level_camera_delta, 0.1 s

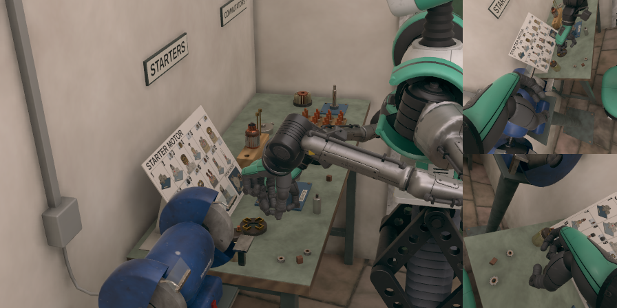R 83 840 1367, 1 100 0, -94 1 -35, 17, tips 17 24 106, 17 68 108, 6 44 75, -10 40 66, -21 39 60. L 50 613 1021, 0 100 1, 37 1 -93, 24, tips 15 -27 124, 23 -67 125, 6 -66 125, -10 -41 66, -21 -39 60. Base. Camera 956, -2 44 90, 100 5 0

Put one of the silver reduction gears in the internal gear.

R498541467500499501499t500501501i500500500m500500499r500500499l500500500 L500500500500500500501t500500500i500500500m500500500l500500500 B500500500
